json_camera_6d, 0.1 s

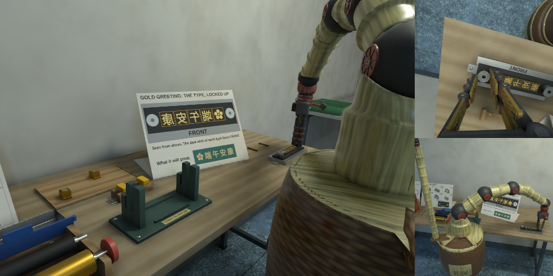R 407 8 1278, -6 95 31, -41 26 -88, 28. Base. Camera 1229, 6 -95 -30
{"arm": {"position": [0.407, 0.008, 1.278], "rotation": [0.911, 0.181, -0.372, -0.409, 0.259, -0.875], "gripper": 0.028}, "base": [0.000, 0.000, 0.000]}

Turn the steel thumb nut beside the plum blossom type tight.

{"arm": {"position": [0.408, 0.009, 1.276], "rotation": [0.592, 0.278, -0.757, -0.804, 0.132, -0.580], "gripper": 0.014}, "base": [0.000, 0.000, 0.000]}
